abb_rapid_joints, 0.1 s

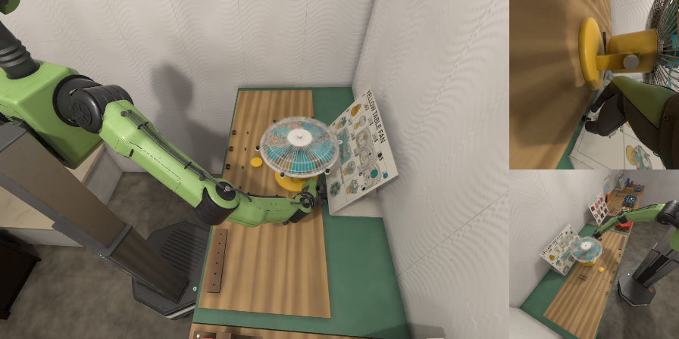R joints -26 60 54 24 7, 332 -682 29, 40 -61 -69, 86 52 4, 11, tips 15 28 124, 15 65 125, 7 44 74, -10 41 66. Torso joints 823. Base. Camera -220 -711 887, 53 29 -79, 40 -91 -7
MoveAbsJ [-26.4,59.9,54.3,24.1,7.4], vmax, fine, tool0;
g_MoveTo 10.9;
Set_thumb [15.2,28.4,124.5];
Set_index [15.0,64.9,125.3];
Set_middle [6.5,43.7,74.4];
Set_ring [-9.7,40.6,66.2];
Set_torso [823.2];
Set_base [0.0,0.0,0.0];

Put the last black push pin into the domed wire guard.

MoveAbsJ [-25.2,59.2,56.7,16.5,7.7], vmax, fine, tool0;
g_MoveTo 11.4;
Set_thumb [15.1,28.0,124.8];
Set_index [14.9,65.5,125.9];
Set_middle [6.6,43.6,73.5];
Set_ring [-9.7,40.6,66.3];
